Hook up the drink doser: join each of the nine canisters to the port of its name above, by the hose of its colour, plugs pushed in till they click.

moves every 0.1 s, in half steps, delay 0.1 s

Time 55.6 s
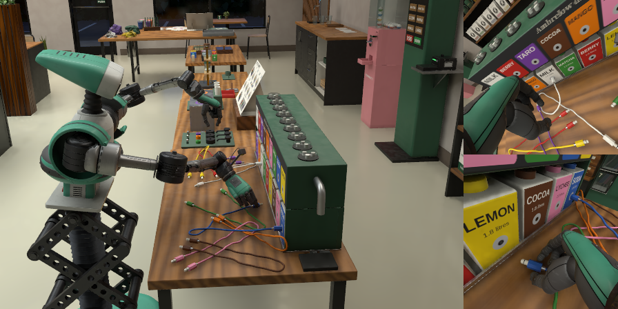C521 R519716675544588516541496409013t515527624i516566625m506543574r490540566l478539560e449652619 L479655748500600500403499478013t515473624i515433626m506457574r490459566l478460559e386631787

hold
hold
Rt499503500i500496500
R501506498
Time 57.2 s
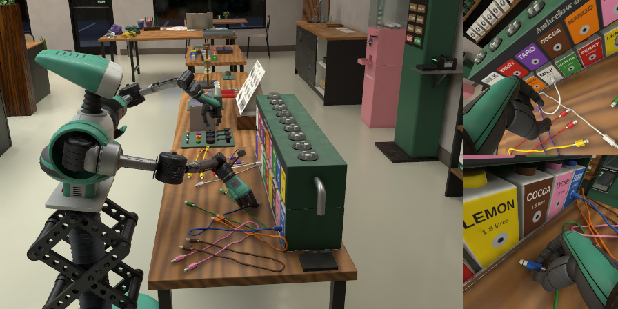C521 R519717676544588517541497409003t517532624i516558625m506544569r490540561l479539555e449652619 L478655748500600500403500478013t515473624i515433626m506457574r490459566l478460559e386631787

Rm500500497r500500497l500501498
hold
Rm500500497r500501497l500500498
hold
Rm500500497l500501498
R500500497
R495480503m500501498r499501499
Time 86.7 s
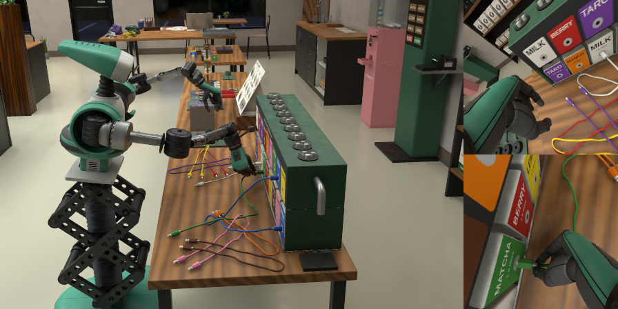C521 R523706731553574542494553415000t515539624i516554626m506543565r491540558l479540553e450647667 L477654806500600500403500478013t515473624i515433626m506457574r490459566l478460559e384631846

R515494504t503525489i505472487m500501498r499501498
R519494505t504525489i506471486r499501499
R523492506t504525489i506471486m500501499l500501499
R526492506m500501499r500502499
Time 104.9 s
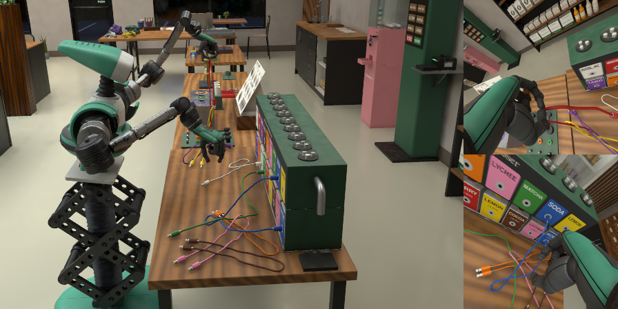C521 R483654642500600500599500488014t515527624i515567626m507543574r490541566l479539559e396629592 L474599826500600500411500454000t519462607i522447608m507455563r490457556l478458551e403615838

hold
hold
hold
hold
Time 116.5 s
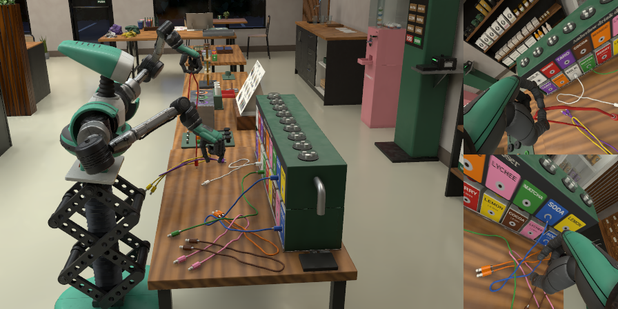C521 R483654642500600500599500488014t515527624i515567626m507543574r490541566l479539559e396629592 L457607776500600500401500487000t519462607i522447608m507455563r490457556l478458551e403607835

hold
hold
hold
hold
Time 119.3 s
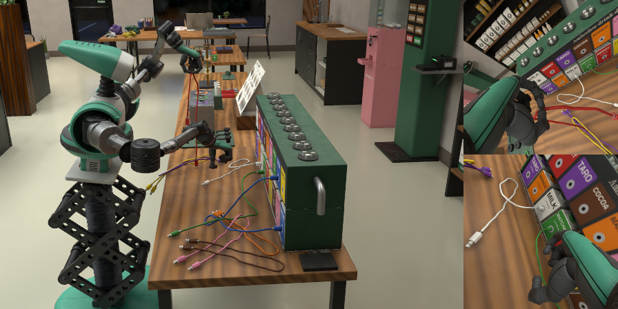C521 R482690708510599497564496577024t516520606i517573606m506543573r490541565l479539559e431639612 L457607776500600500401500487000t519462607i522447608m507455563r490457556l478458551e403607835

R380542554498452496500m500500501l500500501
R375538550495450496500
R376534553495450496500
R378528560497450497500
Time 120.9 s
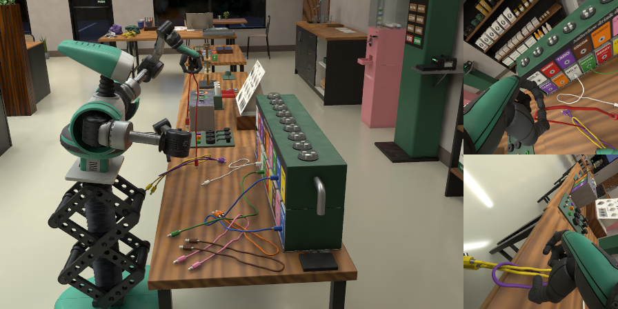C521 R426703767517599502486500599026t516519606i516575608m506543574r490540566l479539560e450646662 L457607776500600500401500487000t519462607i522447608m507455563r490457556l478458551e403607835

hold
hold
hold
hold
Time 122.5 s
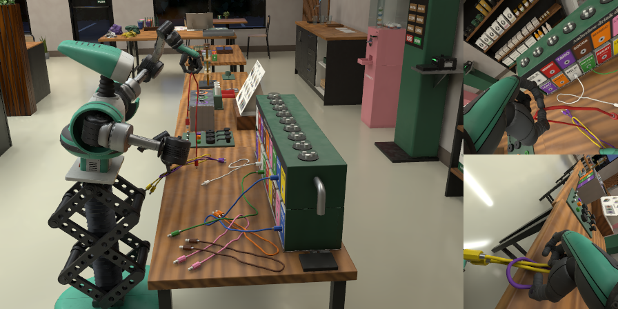C521 R425718766517598502486501599021t516521606i517571607m506543574r490541565l479540559e448653663 L457607776500600500401500487000t519462607i522447608m507455563r490457556l478458551e403607835

R500518500
R500516500l500500501
Rt501500500i500501500
hold
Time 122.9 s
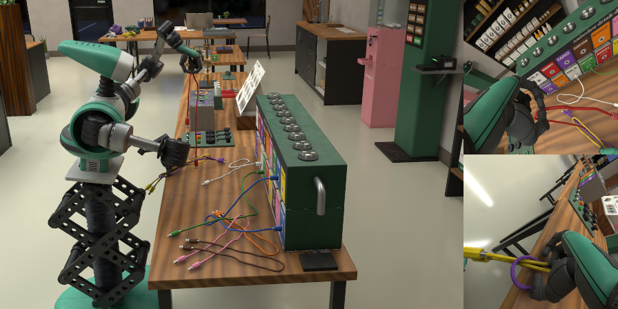C521 R425720766518598502486500599021t516522607i517571607m506543574r490541566l479539560e448655663 L457607776500600500401500487000t519462607i522447608m507455563r490457556l478458551e403607835

Rt501505500i500496501
hold
Rt501502500
Rt501500500i501496501
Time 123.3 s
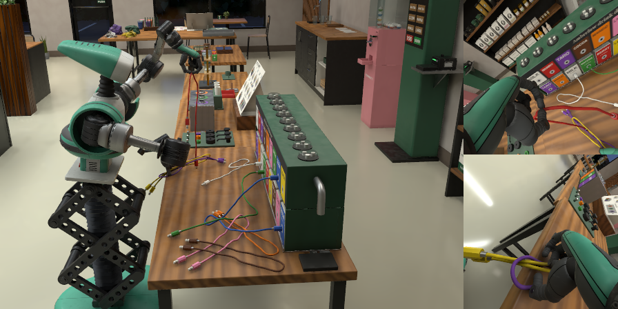C521 R425720766518598502486500599019t516522607i517568607m506543574r490541566l479539560e448655663 L457607776500600500401500487000t519462607i522447608m507455563r490457556l478458551e403607835

Ri501496501
Ri501496501
Ri500496501
Ri500496501
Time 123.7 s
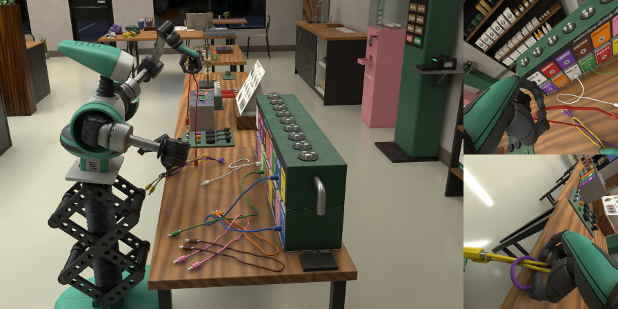C521 R425720766518598502486500599017t516522607i518564607m506543574r490541566l479539560e448655663 L457607776500600500401500487000t519462607i522447608m507455563r490457556l478458551e403607835

Ri500496501
Ri501496501
Ri501496501
Ri501496501
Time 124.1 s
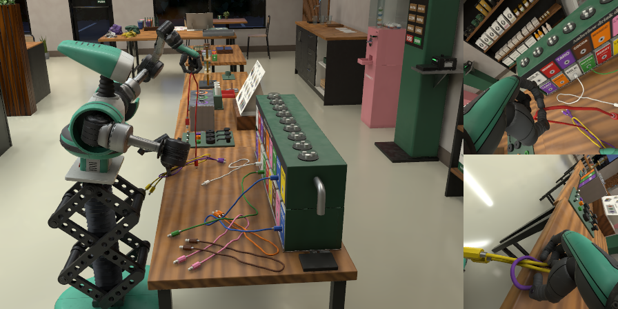C521 R425720766518598502486500599015t516522607i519560607m506543574r490541566l479539560e448655663 L457607776500600500401500487000t519462607i522447608m507455563r490457556l478458551e403607835

Ri500496501
Ri500495500
hold
Ri500496500
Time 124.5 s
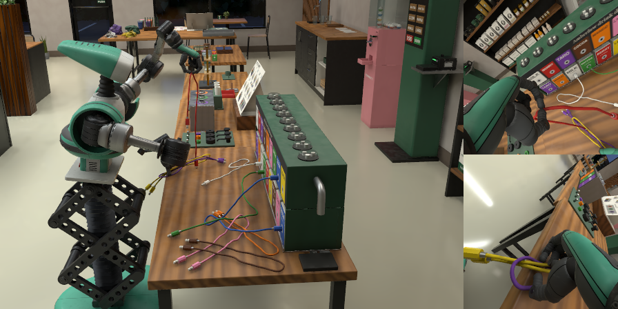C521 R425720766517598502486500599013t516522607i519555607m507543574r490541566l479539560e448655663 L457607776500600500401500487000t519462607i522447608m507455563r490457556l478458551e403607835

Ri501496501
hold
Ri501496500
Ri500496500
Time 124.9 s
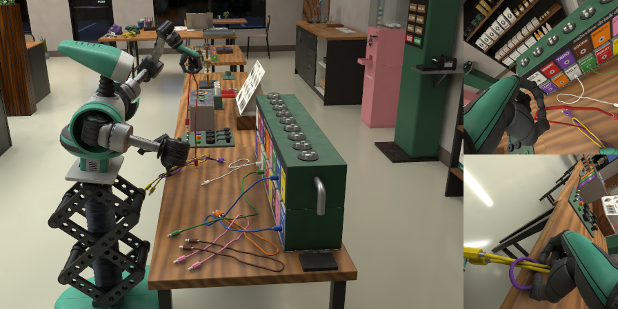C521 R425720766518598502486500599011t516522607i520552607m507543574r490541566l479539560e448655663 L457607776500600500401500487000t519462607i522447608m507455563r490457556l478458551e403607835

hold
Ri500496500
Rt501503499i500499500
Rt501507498i501496498m500500498r500500498l500500498
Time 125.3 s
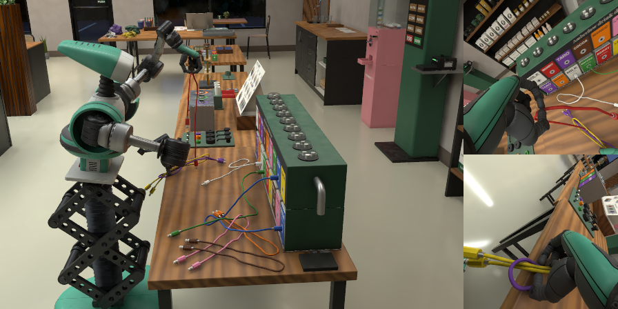C521 R425720766517598502486500599009t516523607i520550607m507543574r490541566l479539560e448655663 L457607776500600500401500487000t519462607i522447608m507455563r490457556l478458551e403607835

Rt501511497i501493496m500500497r500500497l501500497
Rt501510497i501493496m500500497
Rt501508497i501492495m500500497r500500497l501501497
Rt501507497i500491495m500500497r500500497
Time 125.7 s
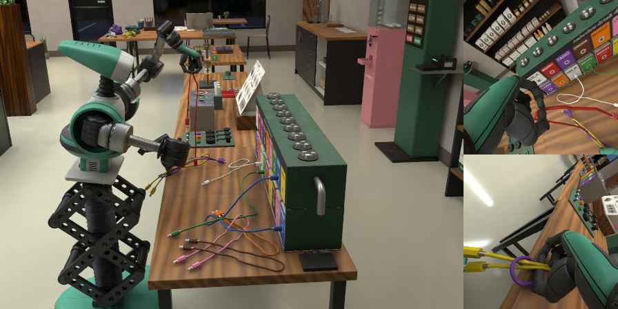C521 R425720766517598502486500599002t517530606i521550606m507543571r490541563l479539557e448655663 L457607776500600500401500487000t519462607i522447608m507455563r490457556l478458551e403607835

Rm500500497l500500498
Ri501490495m500500497r500500497l500500498
Rm500500497l500500498
Rm500500497r499500497l500501498
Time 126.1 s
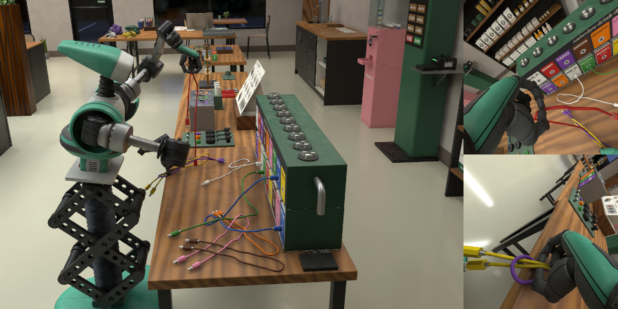C521 R425720766517598502486500599001t517531606i520551607m507543566r491541559l479540554e448655663 L457607776500600500401500487000t519462607i522447608m507455563r490457556l478458551e403607835

Rm500500497l500501498
Rr500501498
Rm500501498l500501498
hold
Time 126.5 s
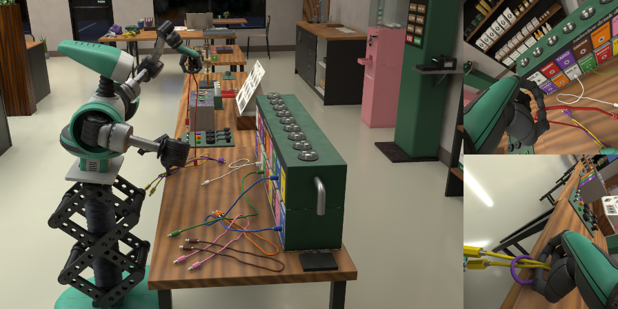C521 R425720766517598502486500599001t517531606i520551607m507544564r490541557l478541552e448655663 L457607776500600500401500487000t519462607i522447608m507455563r490457556l478458551e403607835

Rr499501499
Rm500501499
R500508500500500500500r499501499e508476512
Rr500501499e515444523
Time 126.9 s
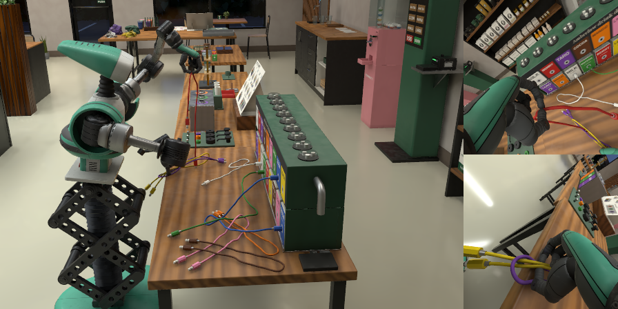C521 R425720766517598503486500599002t517531606i520551607m507545562r490542556l478542551e449653663 L457607776500600500401500487000t519462607i522447608m507455563r490457556l478458551e403607835

Re516424534
R500508503e509422539
Re504424542
Re498428543
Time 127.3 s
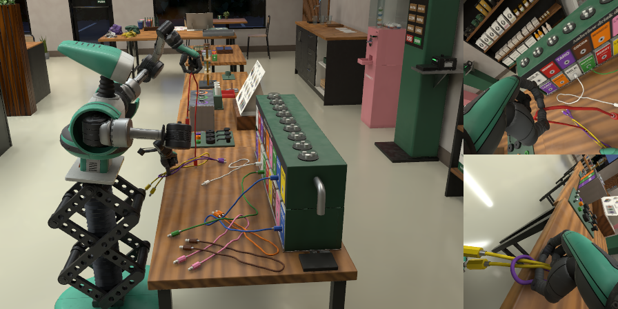C521 R425720766517598503486500599002t517531606i520551607m507545562r490543556l478542551e451637670 L457606776500600500401500487000t519462607i522447608m507455563r490457556l478458551e403607835

R500508500e494432545
Re490436544
R500502500500498500500e490450531 L502494504
R497492500 L503486505
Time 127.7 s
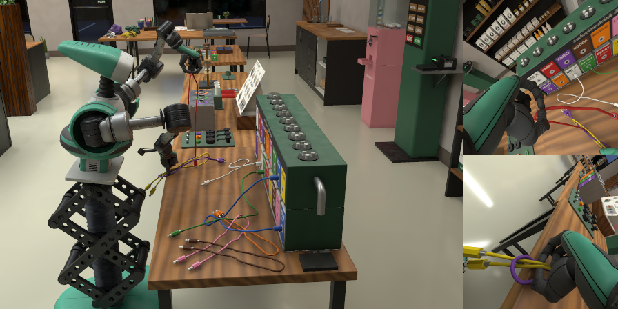C521 R425720766517598503485500599002t517531606i520551607m507545562r490543556l478542551e450624677 L457606776500600500401500487000t519462607i522447608m507455563r490457556l478458551e403607835

R497482500500498500500t501505497i502488494 L503482505e493484496
R497472500503496500500 L503480505e490482497
R498462499503496500500t501503497i502490495 L501478508
R498456499502496501500t501501498i502492496m500500501 L501476511
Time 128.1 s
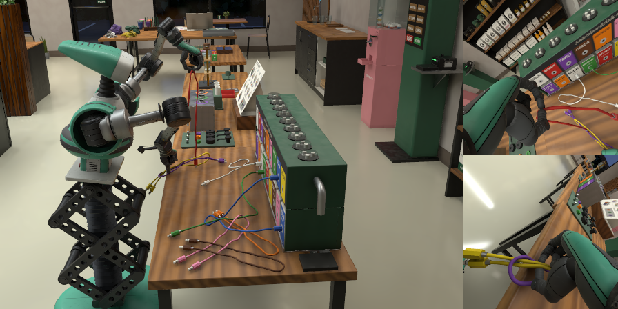C521 R425715766517598504483499599001t518533606i519552609m507545562r490543556l478542551e449619677 L458603778500600500401500487000t519462607i522447608m507455563r490457556l478458551e401604835

R498450499502494501500t500500499i502492495r500500501l500500501 L503476518
R500444500504492501500t500501500 L505478528
R503436497504492501500 L508480535
R507430495503492503500t501503499i497494495 L508484540
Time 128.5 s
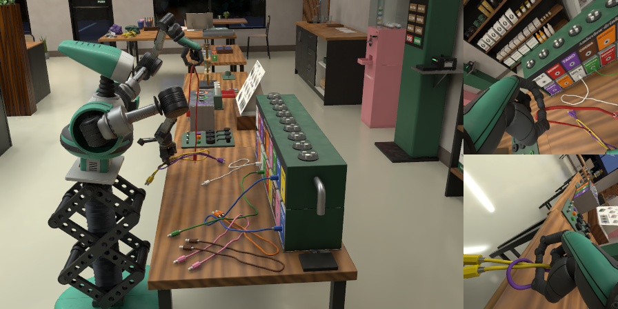C521 R425702766516598508478496597000t517533605i524549608m507545563r490543557l478542551e446607674 L459598784500600500401500487000t519462607i522447608m507455563r490457556l478458551e401604835

R519428495503490503500 L509486546
R534430497506490502500t501504498i498492494r500501499 L508488553
R557450500506490502500t500505498i500490493l501500499 L505488556
R577476504506490502500t500505497i501489492e447444539 L504488558
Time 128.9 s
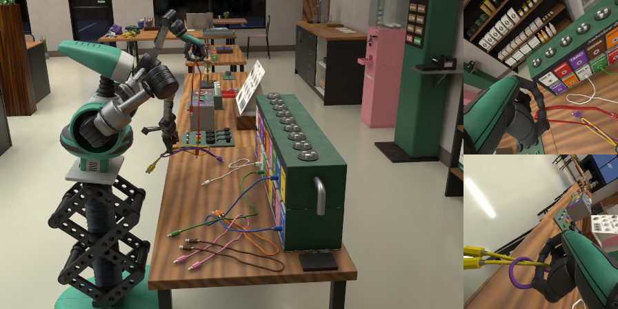C521 R431691765514598512472492596000t518534606i519550609m507545563r490543556l478542551e434587676 L461596793500600500401500487000t519462607i522447608m507455563r490457556l478458551e399606837

R593498507506488502500t500505497e487494528 L500488560
R594508505505488504500e522530508 L496486559
R593512507506488502500m500500499e533542501 L491484555
R587514507506490502500e538550498 L485480550
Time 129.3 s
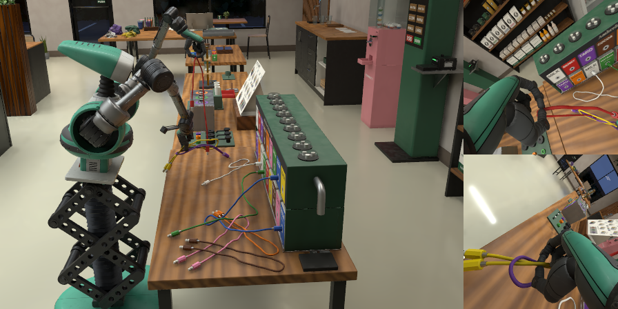C521 R452692767511598518464487592000t518534606i520551609m507545563r490543556l478542551e435590680 L460593806500600500401500487000t519462607i522447608m507455563r490457556l478458551e395608839

R579520505506490502500e541558495 L480478546
R570528503504492501500e542566490 L480478543
R553540502504492501500e539570488 L485478540
R538548501504494501500e535570490 L490478534e490492500
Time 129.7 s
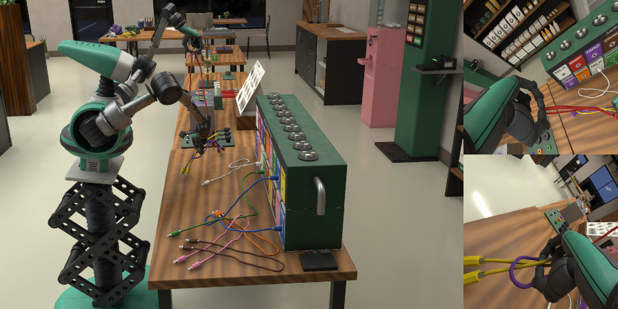C521 R464697768508597521459484590000t518534606i520551609m507545562r490543556l478542551e443602679 L457589814500600500401500487000t519462607i522447608m507455563r490457556l478458551e393608840

R521550499504494501500e527564489 L497476526e493486496
R511546499506494499500e523558488 L498476522e497482495
R507540498e517552488 L500478516e501482493
R507534498503496500500 L503480513e499486494
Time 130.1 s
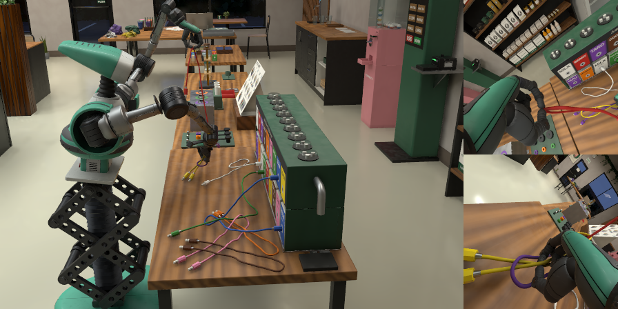C521 R468708768507597525455481587000t518534606i520551609m507545562r490543556l478542551e448614677 L456584819500600500401500487000t519462607i522447608m507455563r490457556l478458551e392605839

R503530500 L504482508e502488494
R503526500502496501500 L504484508e502488494
R501516498 L502490507
L500496503
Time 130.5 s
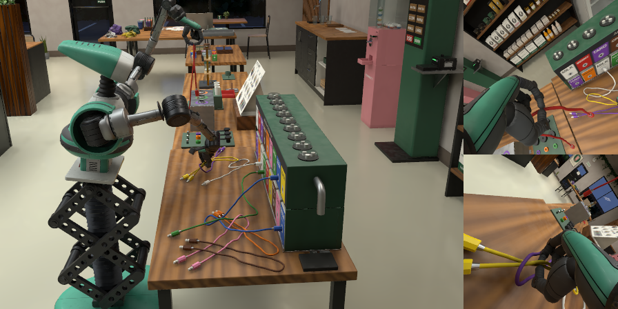C521 R468713768506597525453480586000t518534606i520550609m507545562r490543556l478542551e449620677 L457582821500600500401500487000t519462607i522447609m507455563r490457556l478458551e392603838

R500500500
hold
hold
hold
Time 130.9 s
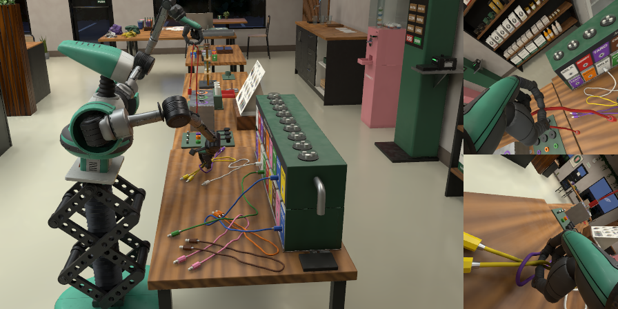C521 R468713768506597526453480586000t518534606i520550609m507545562r490543556l478542551e449620677 L457582821500600500401500487000t519462607i522447609m507455563r490457556l478458551e392603838

hold
hold
L500500497
hold
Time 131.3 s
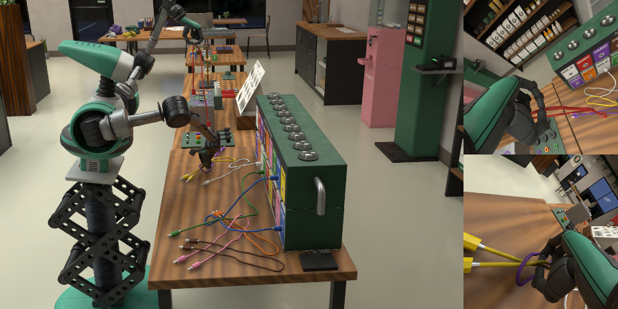C521 R468713768506597526453480586000t518534606i520550609m507545562r490543556l478542551e449620677 L457582820500600500401500486000t519462607i522447608m507455563r490457556l478458551e392603838

hold
hold
hold
hold
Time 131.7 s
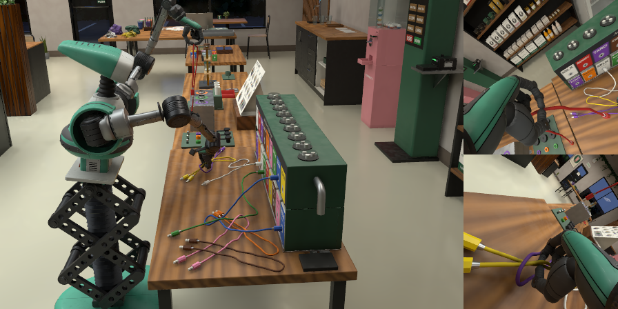C521 R468713768506597526453480586000t518534606i520550609m507545562r490543556l478542551e449620677 L457582820500600500401500486000t519462607i522447608m507455563r490457556l478458551e392603838

hold
hold
hold
hold
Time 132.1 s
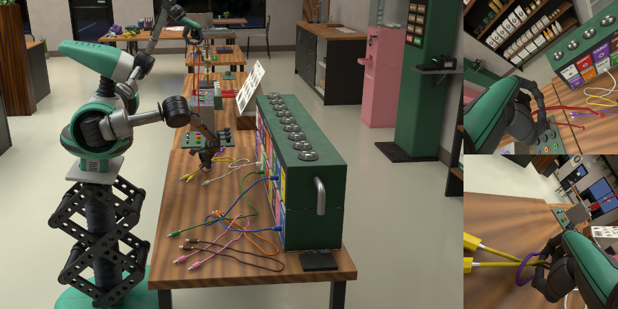C521 R468713768506597526453480586000t518534606i520550609m507545562r490543556l478542551e449620677 L457582820500600500401500486000t519462607i522447608m507455563r490457556l478458551e392603838

hold
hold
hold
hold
